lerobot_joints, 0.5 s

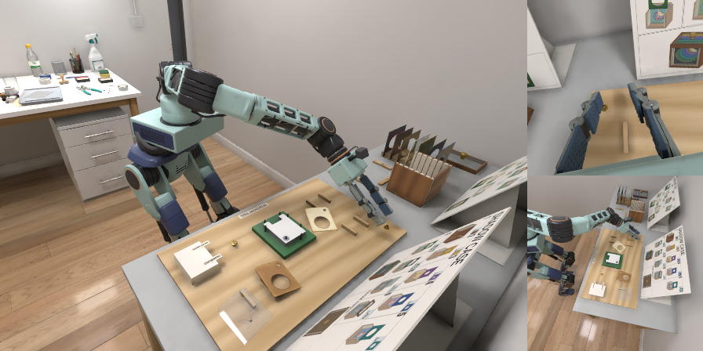R joints 41 78 69 97 40 -55 93, 768 -17 875, 79 -14 -60, -17 -98 0, 48. Torso joints 335. Base. Camera 781 -732 1379, -40 74 -54, 86 50 5
{"j1.pos": 41.4, "j2.pos": 78.4, "j3.pos": 68.6, "j4.pos": 97.0, "j5.pos": 39.9, "j6.pos": -54.6, "j7.pos": 92.6, "grip.pos": 35, "t1.pos": 334.6, "forward.pos": 0.0, "left.pos": 0.0, "turn_left.pos": 0.0}

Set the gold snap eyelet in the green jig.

{"j1.pos": 35.5, "j2.pos": 81.7, "j3.pos": 67.4, "j4.pos": 90.8, "j5.pos": 37.8, "j6.pos": -54.6, "j7.pos": 93.8, "grip.pos": 35, "t1.pos": 334.6, "forward.pos": 0.0, "left.pos": 0.0, "turn_left.pos": 0.0}
